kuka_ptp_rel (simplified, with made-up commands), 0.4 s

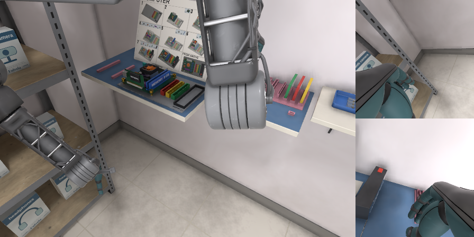R joints -22 12 13 128 -2 -81 45, 375 -386 1023, 0 12 -99, 68 -72 -9, 15, tips 15 32 124, 24 62 126, 6 62 125, -10 40 66. L joints -9 7 -83 44 -48 -63 145, 75 112 632, -1 0 -100, -88 -48 1, 96, tips 15 12 123, 21 -106 124, 4 -106 125, -13 -107 122. Torso joints 577. Camera -371 -267 1364, 76 11 -64, 15 -99 0

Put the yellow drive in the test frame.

R: PTP_REL {A1 9.03, A2 0.41, A3 10.82, A4 -9.81, A5 -0.43, A6 -8.52, A7 11.73}
R: GRIP(15.6)
L: PTP_REL {A1 -0.03, A2 0.07, A3 0.01, A4 0.17, A5 0.02, A6 -0.07, A7 -0.07}
